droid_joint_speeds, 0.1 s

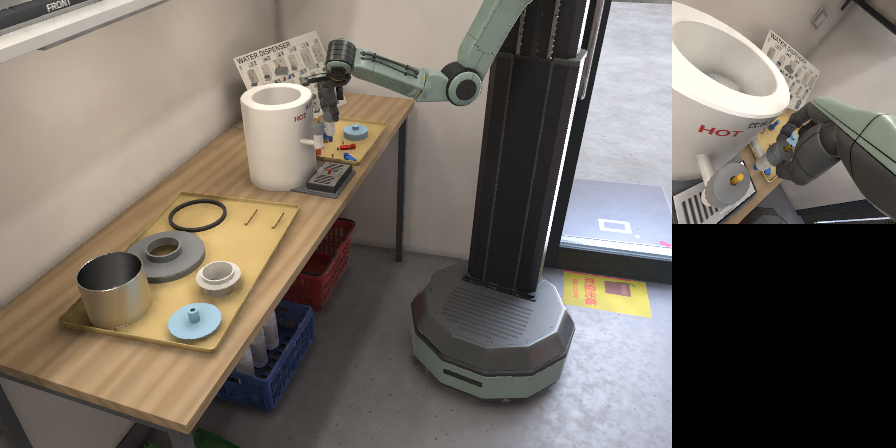R joints 48 19 95 -49 -109 68, 300 -478 1011, -15 -4 -99, -72 -68 14, 15, tips 10 33 148, 29 80 150, 8 54 84, -13 50 75. Torso joints 772. Base. Camera 1676 371 1683, -71 -44 -55, -50 86 -4

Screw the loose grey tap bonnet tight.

[0.00, 0.00, 0.00, 0.00, 0.00, 0.00, 0.98, 0.014, -0.003, 0.004, -0.015, 0.003, 0.003, 0.000, 0.000, 0.000, 0.000, 0.000, 0.000, 0.000, 0.000, 0.000, 0.00]
